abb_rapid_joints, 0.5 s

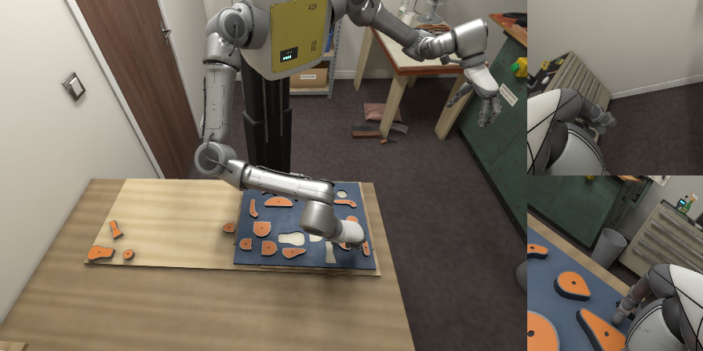R joints 32 35 -38 88 68 -59 -27, 648 -171 923, -5 7 -100, 49 87 3, 29, tips 13 19 134, 16 80 136, 7 48 75, -11 44 67. L joints 23 54 -16 129 40 -91 46, 582 341 1162, 0 0 -100, -100 0 0, 104, tips 9 10 133, 25 -112 135, 6 -113 135, -11 -113 131. Torso joints 915. Base. Camera 892 -568 1737, -58 30 -75, 51 86 -6
T_ROB_R: MoveAbsJ [32.5,35.4,-37.6,87.6,68.3,-59.1,-27.3], vmax, fine, tool0;
T_ROB_R: g_MoveTo 28.5;
T_ROB_R: Set_thumb [13.4,19.0,133.9];
T_ROB_R: Set_index [16.3,80.0,135.7];
T_ROB_R: Set_middle [7.0,47.5,75.3];
T_ROB_R: Set_ring [-10.9,44.4,67.4];
T_ROB_L: MoveAbsJ [22.6,54.0,-16.5,129.0,40.1,-91.2,45.7], vmax, fine, tool0;
T_ROB_L: g_MoveTo 103.7;
T_ROB_L: Set_thumb [8.8,9.9,133.1];
T_ROB_L: Set_index [24.9,-112.5,134.8];
T_ROB_L: Set_middle [6.5,-112.5,135.3];
T_ROB_L: Set_ring [-11.4,-113.3,131.3];
Set_torso [914.6];
Set_base [0.0,0.0,0.0];

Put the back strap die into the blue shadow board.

T_ROB_R: MoveAbsJ [31.8,38.3,-36.1,93.3,68.0,-61.2,-23.0], vmax, fine, tool0;
T_ROB_R: g_MoveTo 34.9;
T_ROB_R: Set_thumb [12.5,13.5,133.9];
T_ROB_R: Set_index [16.1,87.7,135.7];
T_ROB_R: Set_middle [6.2,47.4,79.6];
T_ROB_R: Set_ring [-10.9,43.6,70.2];
T_ROB_L: MoveAbsJ [22.6,54.0,-16.5,129.1,40.1,-91.2,45.8], vmax, fine, tool0;
